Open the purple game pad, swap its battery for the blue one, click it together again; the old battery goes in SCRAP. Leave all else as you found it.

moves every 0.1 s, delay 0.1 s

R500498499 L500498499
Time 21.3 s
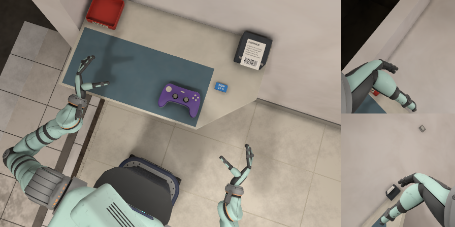C581 R556763260461499592592495539081t513490603i518589604m503590605e547787141 L438745329586497550549525417081t513510603i518411604m503411605e354784255

R500496499e496501501 L499496499e508508495
R499489499e490500503 L499489498e523517486
R499481498501500500500e486495504 L499481498501500500500e532515481
R499475498e487490505 L499474498e534507484
R499472498e490488507 L499471498e533500490
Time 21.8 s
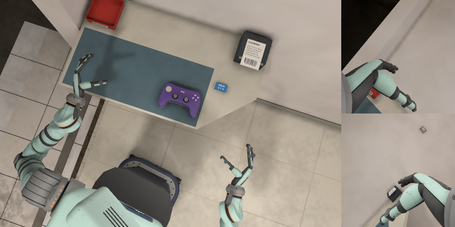C581 R556756259461498592592494539081t513490603i518589604m503590605e542785143 L437737329586497550549526417081t513510603i518411604m503411605e366789249

R500474499e492487506 L500474499e527495492
R500478500e492486504 L500478500e520490492
R500479500e492485504 L500480500e518488491
R499480500e493484503 L499480500e517487491
R499480499e493484503 L499480499e518486492
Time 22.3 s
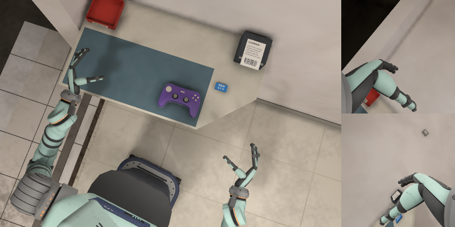C581 R556744260461499592592494539081t513490603i518589604m503590605e538778145 L437725329586497550549526417081t513510603i518411604m503411605e378783245

R500480499e492486504 L500480499e520487492
R500483500e490486504 L500483500e520487491
R500490500499500500500e489488502 L500490501e518489488
R500497500e493495501 L500497501499500500500e514496491
Le507501497
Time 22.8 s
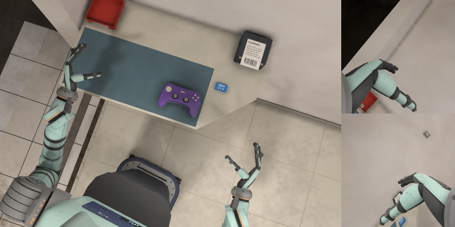C581 R556737259461499592592495539081t513490603i518589604m503590605e533771147 L438719329586497550549525417081t513510603i518411604m503411605e388777240

hold
hold
hold
L499498499 B503499502
B514498510
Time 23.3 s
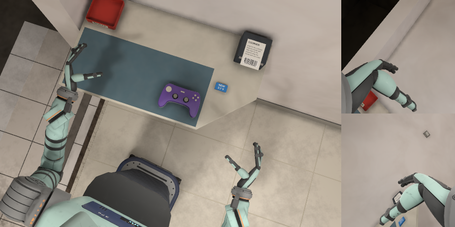C581 R556737260460499592592495539081t513490603i518589604m503590605e534771147 L437719329586498550549525417081t513510603i518411604m503411605e388778240

B530496520
L504501506 B543494529
B550493533
B551493534
B543494529
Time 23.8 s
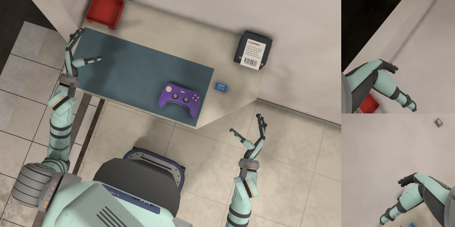C581 R562738291451500587587495549081t513490603i518589604m503590605e551771176 L437720347581498559558525422081t513510603i518411604m503411605e396778253

B529495520
B513498509
hold
hold
hold
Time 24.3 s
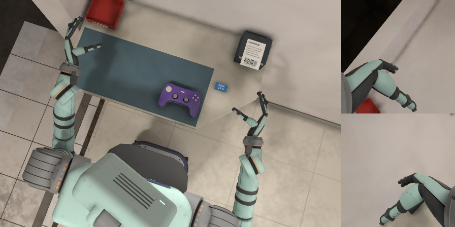C581 R561737298448499585585494552081t513490603i518589604m503590605e555771184 L434718350578497562561525425081t513510603i518411604m503411605e398778256

hold
hold
hold
hold
hold
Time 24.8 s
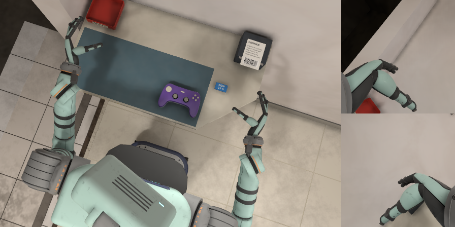C581 R562738300448499585585495552081t513490603i518589604m503590605e556771185 L435719352578498562561525424081t513510603i518411604m503411605e399778257

hold
Li499500500m500504500
Li498500500m500524497
Li496500500m501545480
Li496500500m501546466
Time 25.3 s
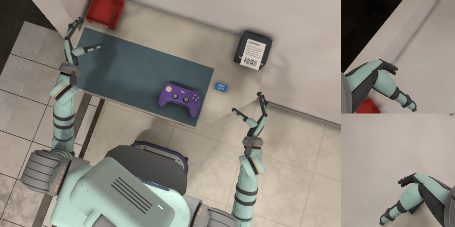C581 R562737300448499585585495552081t513490603i518589604m503590605e556771185 L435719352578498562561525424075t513510603i516411604m504433602e399778257

Lm501530461
Lm500511477
hold
Lm501501495
hold
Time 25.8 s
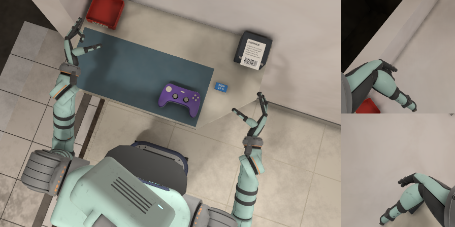C581 R562737300448499585585495552081t513490603i518589604m503590605e556771185 L435719352578498562561525425060t513510603i513412604m505463566e399778257

Ri499500500m500496500
Ri498500500m500476497 Lm500500499
Ri496500500m501455480
Ri496500500m501454466
Rm501470461
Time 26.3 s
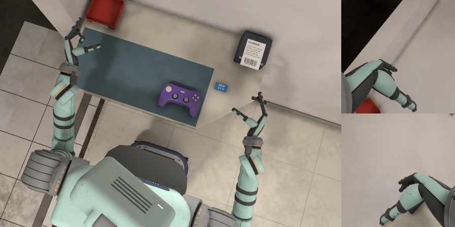C581 R562737300448499585585495552066t513490603i515589604m504548589e556771185 L435719352578498562561525425060t513511603i513412604m505463562e399778257

Rm500488474
hold
Rm501499496
R499499500 L500499500
R497500502499499500500 L505500500499501501500
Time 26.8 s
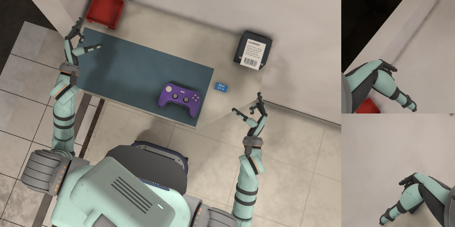C581 R562737300448499585585495552060t513490603i513588604m505536563e555771185 L435719352578498562561525425060t513511603i513412604m505463562e399778257

R493502505499498499500 L512502500498503501500
R487506510497495498500 L522506501497506502500
R481510514496493498500 L532509502496508504500
R475513517495492497500 L541511502495510506500
R472515519494490496500 L546514501494512507500
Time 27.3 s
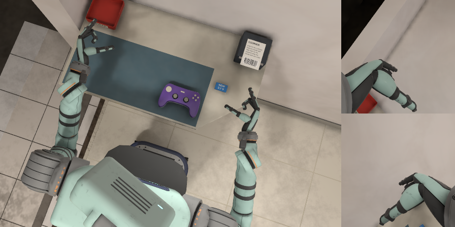C581 R553742306440506580580495560060t513489603i513588604m506536563e558772190 L450724352585506552550523416060t513511603i513412604m505463562e401778261

R470516519493489495500 L548516498494512509500
R469517517493490494500 L548518495494512510500
R469518514492490494500 L547519492494512511500e505496517
R470518512492489493500 L546520489494512512500e505496517
R472518511493490492500 L543523487495511513500e507496515
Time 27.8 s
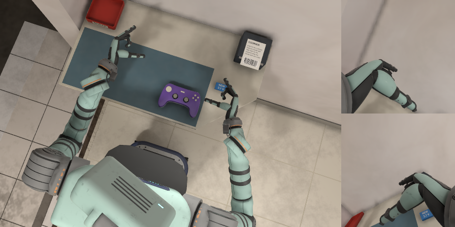C581 R536753315427523565566497575060t513489603i513588604m506536563e563771201 L476735349591528531526521406060t513511603i513412604m505463562e406776270

R473519509493490492500 L541525486496511514500
R474519507493490491500 L537526484496511515500
R476519505493491491500 L534527483497510516500
R478520503494491491500 L529529483498509517500
R480520502494491490500 L524530484499509517500
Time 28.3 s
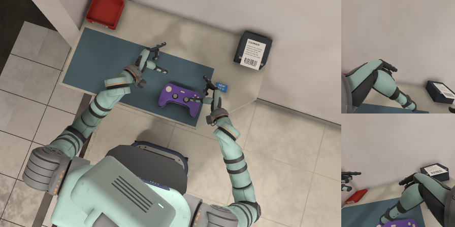C581 R523766319423542547551497586060t513489603i513588604m506536563e567770211 L497752340583555512502519402060t513511603i513412604m505463562e411775275

R482520501494492490500 L520530484499508517500
R484521500494492490500 L516530485500507517500
R486521499494492489500 L511530487500506517500
R489521499494493489500 L507530488501506518500e502497506
R491519498495494490500 L504527490502505516500e501497506
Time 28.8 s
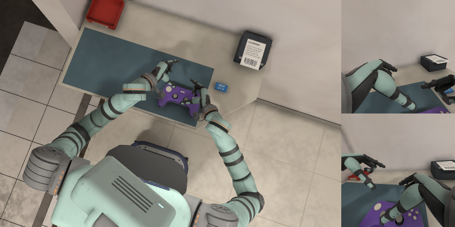C581 R515779319428562530538499593060t513489603i513588604m506536563e569768218 L504770333562579503484517403060t513511603i513412604m505463562e414774278

R493516498496494491500 L502523493502504514500
R495512498496496494500 L500517495501503510500
R497506498498498496500 L499510496501502506500
R498502499499499498500 L499504497
L499500498500500501500
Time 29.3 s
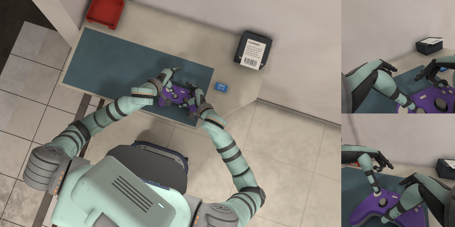C581 R513786318433570522532500595060t513489603i513588604m506536563e570767221 L505779330548588503476516404060t513511603i513412604m505463562e415773278

hold
L500498500
hold
hold
R499498499 L499497499
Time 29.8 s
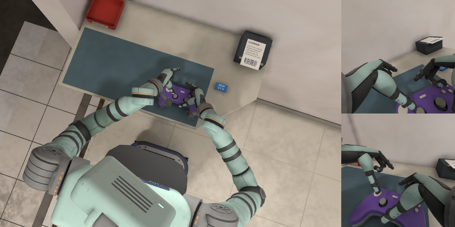C581 R513786318433570522532500595060t513489603i513588604m506536563e570767221 L505779330548588502476515404060t513511603i513412604m505463562e415773278

R498497498
hold
L499498499
hold
hold
R498505500t500504501i500495501 L500500499
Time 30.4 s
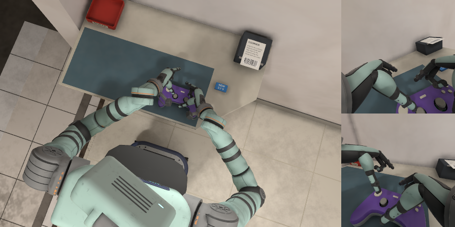C581 R513785318433570522532500595060t513489603i513588604m506536563e570767221 L504779330548588502477515404060t513511603i513412604m505463562e415773278

R497511499 L501502498
R497514499500500499500t500504501i500495501 L501505497
R497514499t500507500i500498499 L502507497
R498511499t500506500i500501499 L502507498
R499506499t500505500i500504499 L502507498
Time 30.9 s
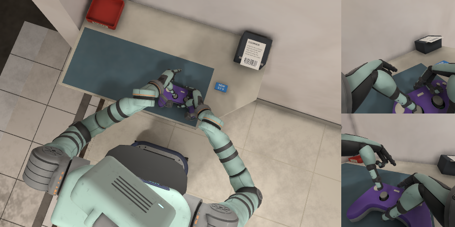C581 R512792318433571522532500595047t513498604i513578607m506536563e567768220 L506782330548588502476516404060t513511603i513412604m505463562e415774277

Rt500505500i500507498 L502506498
R499500499t500506500 L501503498
L500501498
Rt500508501i500497501m500500499
Rt501523499i500480502m500500497 L499500500
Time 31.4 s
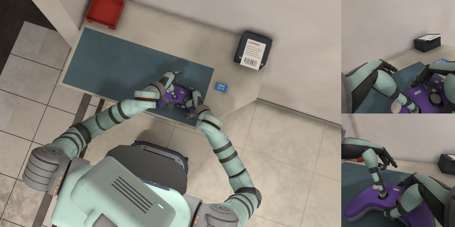C581 R512793318433571522531500595045t513502604i513581606m505537563e567769220 L506785329548588502476516404060t513511603i513412604m505463562e415774277

Rt502537495i501465499 L499501500
Rt502540492i502462496 L499503500
Rt502541491m500500497 L499504500
L498506500
Rm500500497 L498509499
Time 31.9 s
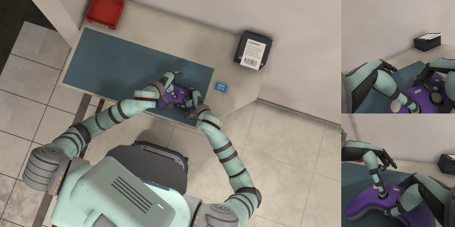C581 R512793318433571522531500595040t513504605i513575607m505537559e567768220 L506786329548588502476515404061t516512603i513412604m505463562e415774277

L499511499
L500511499t493497501
R500499500m500500498 L500508500t491496501
R500497500 Lt489495501
R499495500 Lt488494501
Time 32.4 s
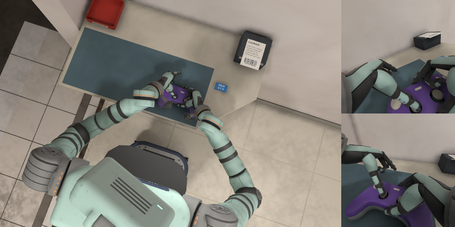C581 R512793318433571522531500595040t513504605i513576607m505538557e567768220 L505787329548588500476513404063t520514602i513412604m505463562e414774277

R500493500m500500498 Lt487494501
R500491500
R500489500 L500507499t487493502
R501492499t505539491m500500498 Lt487492502
R500495500 Lt485492501
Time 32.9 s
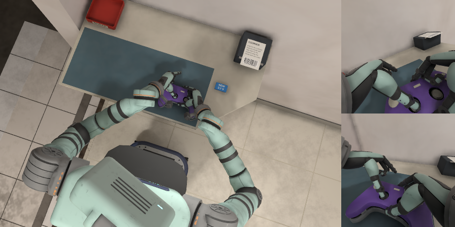C581 R511790317433571522532500595040t511505605i513576607m505538555e568768221 L506787329548588500476513404062t519512603i513412604m505463562e414774277

Lt482492501
Lt481492500
Lt480491500
Lt480491500
Lt479491500
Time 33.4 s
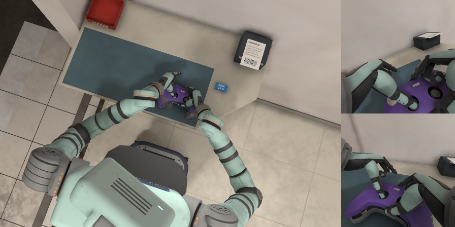C581 R511789317433571522532500595040t513505605i513576607m505538554e568768221 L506787329548587499476512404061t517512603i513412604m505463562e414774276

hold
R500499502 Lt479490499
R500500502
R500500502
Lt478490499
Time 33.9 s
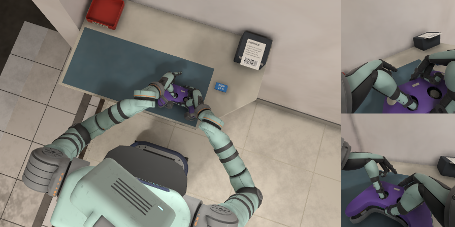C581 R512789318433571522532500595040t513505605i513576607m505538554e568768221 L506787328548587499477512404060t515511603i513412604m505463562e415774276

hold
hold
R499498501 L501502499t493493501i500504501e497500501
R499496501 L503494496t497487503i500512503m500500498e497497506
R500493501 L503487497504501500500t500498501i499500500m500500501e497495511
R500490501 L502480498t501501500m500500501e499495511
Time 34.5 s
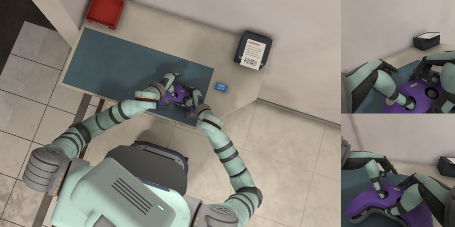C581 R512789318433571522532500595040t513505605i513576607m505538554e568768221 L507785327548588501477513404050t511505605i513421607m505463561e414773279

R499488499 L500475498503502500500t502505499i500492498m500500501
R499487499 L499475497503503501500t501503499i500496499
R501490503 L499484496504504502500
R503494510 L499494496504505503500e500500499
R507497523 L497498495506508504500
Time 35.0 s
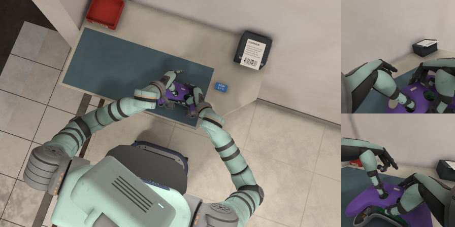C581 R512784320433571522532500595040t513505605i513576607m505538554e569766224 L507775327546589503471518406057t513508604i513413605m505463563e416772282

R511499534499499500500 L496500492508510506500
R514503540499499499500 L495500491509511507500
R515506543499500499500 L495499491510513507500
R513511538499500499500 L495499491510513507500
R510516530 L495499490509513506500
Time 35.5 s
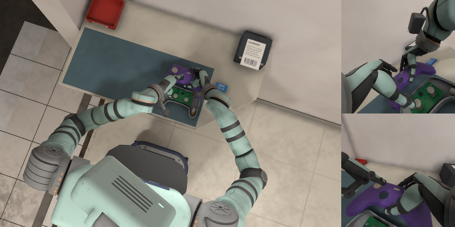C581 R519786340433572520530502595040t513505605i513576607m505538554e570759242 L505776323536593510450528418057t513508604i513413605m505463563e409769286

R507519522500500499500 L495499489509513507500
R505520514 L495499490510513507500
R503517508 L496500490510513507500
R501512503 L496500490510513507500
R500506500 L497500492510513507500
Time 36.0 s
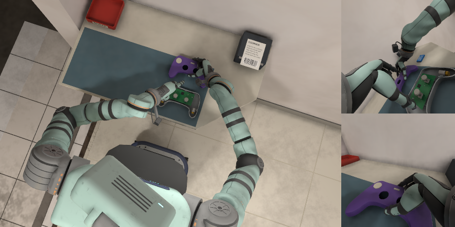C581 R522796349434572519530502595040t513505605i513576607m505538554e566758248 L502776318527594520428534439057t513508604i513413605m505463563e402765291

R500503499 L498500493509513507500
L501501494509513507500e496486516
L503503497510512507500e498486516
L504503498510512507500
L504503498509513507500
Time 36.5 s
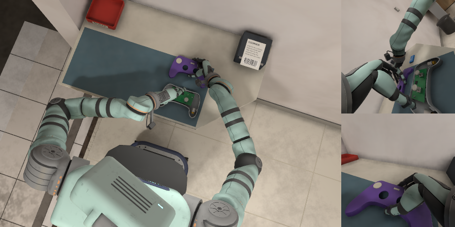C581 R522797349434572520530501595040t513505605i514576607m505538554e566758248 L503778316521592532412532465057t513508604i513413605m505463563e401758299

L504503498509513507500
L504503498510513507500
L504503498510513507500
L504503498509513507500
L504504498509513507500
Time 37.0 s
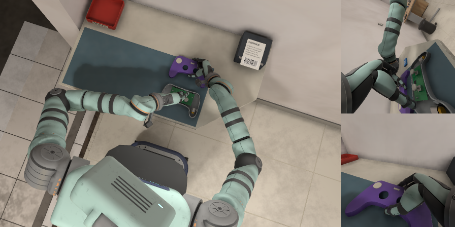C581 R522798349434572520530501595040t513505605i514576607m505538554e566758248 L505780315518588544403523493057t513508604i513413605m505463563e402751306

L504504498510513507500
L504505497510512507500
L505507497510512507500
L505508497509512507500
L505507497508512506500
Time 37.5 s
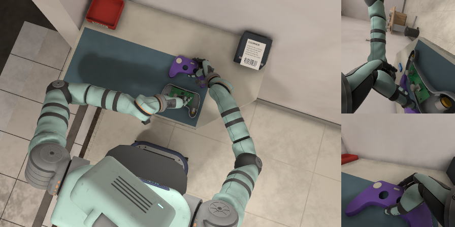C581 R522798349434572520530501595040t513505605i514576607m505538554e566758248 L508783315518580557402508520057t513508604i513413605m505463563e406746311

L503505498506509505500
L502503499504505503500
L501501499502502501500
hold
hold
